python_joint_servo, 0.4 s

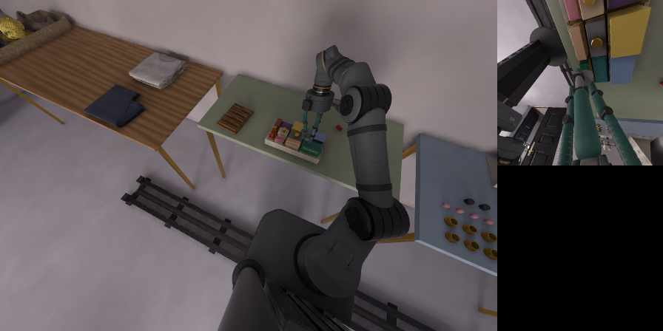R joints 22 -53 56 50 -38 116 -125, 536 145 141, -31 -17 -94, 83 43 -35, 34. Torso joints 758. Base. Camera -2 196 752, 42 20 -89, 43 -90 0
arm.servo_j([0.383, -0.927, 0.976, 0.871, -0.664, 2.027, -2.180])
arm.gripper.move(0.034)
torso.move(0.758)
base.move(0.000, 0.000, 0.000)

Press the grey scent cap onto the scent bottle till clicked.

arm.servo_j([0.444, -0.925, 1.049, 0.728, -0.515, 2.074, -1.787])
arm.gripper.move(0.027)
torso.move(0.759)
